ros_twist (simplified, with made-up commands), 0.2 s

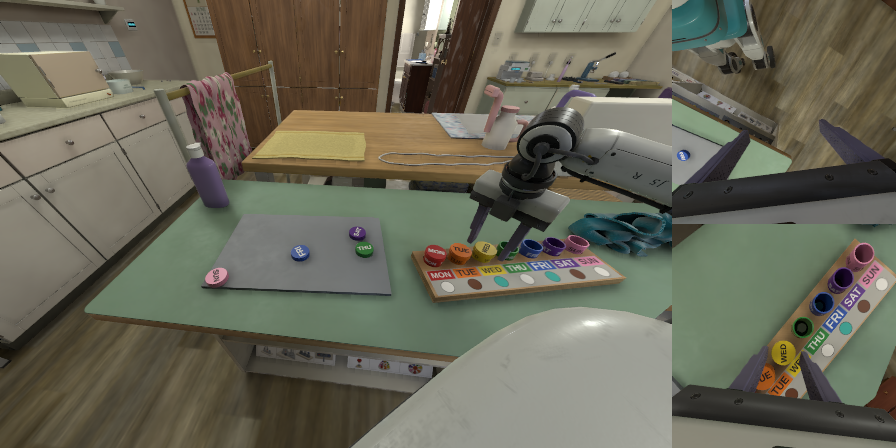R 267 -524 1000, 2 -19 -98, -99 -10 0, 58. L 380 269 1182, 0 0 -100, 0 100 0, 128. Head -32 40. Camera 143 -45 1363, 65 -40 -64, -52 -85 0

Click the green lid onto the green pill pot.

right_twist: {linear: {x: 0.035, y: 0.048, z: 0.071}, angular: {x: 0.02, y: 0.03, z: 0.04}}
right_gripper: {position: 0.065}
left_twist: {linear: {x: 0.000, y: 0.000, z: 0.000}, angular: {x: 0.00, y: 0.00, z: 0.00}}
left_gripper: {position: 0.128}
head: {pan: 0.00, tilt: 0.00}
